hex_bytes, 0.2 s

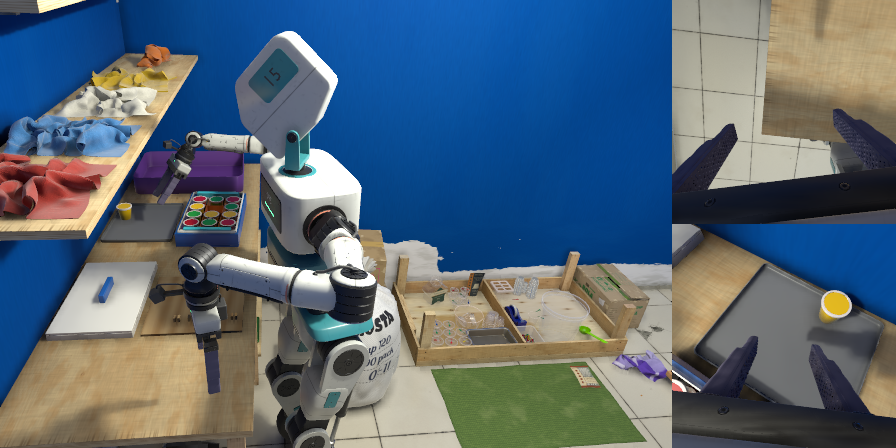R -629 845 1738, -52 80 -30, -49 1 87, 69. L -237 794 822, 0 100 0, -37 0 93, 128. Base. Camera 956, 2 47 88, 100 -5 0

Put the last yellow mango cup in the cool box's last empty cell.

9A997493574C7F78D7768800800800800800800000800800800
